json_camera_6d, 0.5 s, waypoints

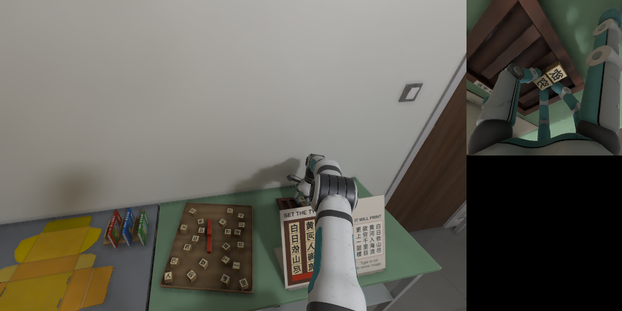R 357 235 1094, 0 81 59, 100 -5 7, 27, tips 0 -23 147, 107 -35 135, 12 17 146, -13 16 146, -107 -35 135. Base. Camera 876, 0 -81 -58
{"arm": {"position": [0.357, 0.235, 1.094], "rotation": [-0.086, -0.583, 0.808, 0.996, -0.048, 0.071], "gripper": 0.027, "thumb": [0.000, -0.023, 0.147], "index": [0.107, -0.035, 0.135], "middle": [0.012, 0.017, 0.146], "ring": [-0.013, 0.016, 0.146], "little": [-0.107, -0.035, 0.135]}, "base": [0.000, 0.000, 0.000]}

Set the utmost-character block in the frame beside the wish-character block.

{"arm": {"position": [0.357, 0.234, 1.096], "rotation": [-0.086, -0.584, 0.807, 0.996, -0.048, 0.071], "gripper": 0.012, "thumb": [0.000, -0.019, 0.145], "index": [0.106, -0.035, 0.135], "middle": [0.012, 0.014, 0.145], "ring": [-0.012, 0.014, 0.145], "little": [-0.106, -0.035, 0.135]}, "base": [0.000, 0.000, 0.000]}
